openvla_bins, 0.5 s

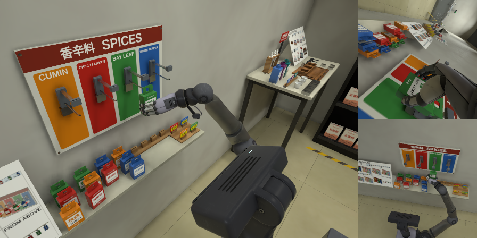R -103 -41 768, -69 -4 72, -67 40 -62, 54, tips 12 5 105, 18 71 106, 3 72 105, -11 71 102. Base. Camera 1522, 4 -81 -58

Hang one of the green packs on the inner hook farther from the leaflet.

108 120 145 131 123 128 124 128 128 128 128 128 128 128 128 128 128 128 128 128 128 128
